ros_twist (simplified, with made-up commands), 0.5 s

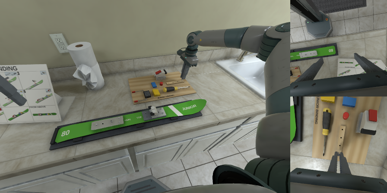R 697 -440 58, 0 0 -100, 100 1 0, 10. L 439 373 274, 0 0 -100, 0 100 0, 128. Base. Head -14 46. Camera 134 -19 524, 67 -16 -72, -23 -97 0

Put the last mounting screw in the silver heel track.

right_twist: {linear: {x: -0.084, y: 0.191, z: 0.063}, angular: {x: 0.00, y: 0.00, z: 0.00}}
right_gripper: {position: 0.000}
left_twist: {linear: {x: -0.001, y: 0.000, z: 0.000}, angular: {x: 0.00, y: 0.00, z: 0.00}}
left_gripper: {position: 0.128}
cmd_vel: {linear: {x: 0.000, y: 0.000}, angular: {z: 0.000}}
head: {pan: 0.00, tilt: 0.00}
